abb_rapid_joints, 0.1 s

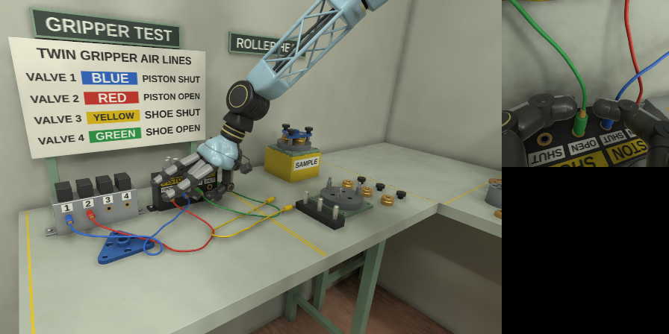R joints 51 77 37 81 -28 24 -83, 812 -280 31, 32 26 -91, 35 86 37, 16, tips 0 -21 158, 30 122 159, 0 18 160, -30 124 157. Torso joints 743. Camera 418 326 369, 37 -87 -33, -91 -41 5
MoveAbsJ [50.9,76.5,36.5,80.7,-27.7,24.3,-83.0], vmax, fine, tool0;
g_MoveTo 16.4;
Set_thumb [0.0,-21.2,157.9];
Set_index [30.3,122.3,159.2];
Set_middle [0.0,18.5,159.8];
Set_ring [-30.3,124.1,157.1];
Set_torso [742.6];

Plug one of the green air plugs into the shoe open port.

g_MoveTo 12.7;
Set_thumb [0.0,-18.2,157.9];
Set_index [30.3,124.8,156.7];
Set_middle [0.0,15.5,159.8];
Set_ring [-30.3,124.2,157.0];
